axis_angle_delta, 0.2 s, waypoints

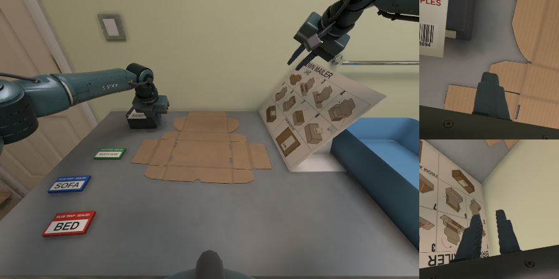R 655 -265 297, 64 13 -75, 36 82 45, 20. L 677 204 74, 32 -1 -95, -6 -100 -1, 0. Base. Head 0 38. Camera 116 0 417, 79 0 -61, 0 -100 0

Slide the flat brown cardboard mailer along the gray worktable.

right position: 0.0 1.0 -3.0; rotation: -0.64 0.00 0.77 28.3; gripper: 0.0
left position: 0.0 0.0 0.0; gripper: 0.0
base: 0.0 0.0 0.0
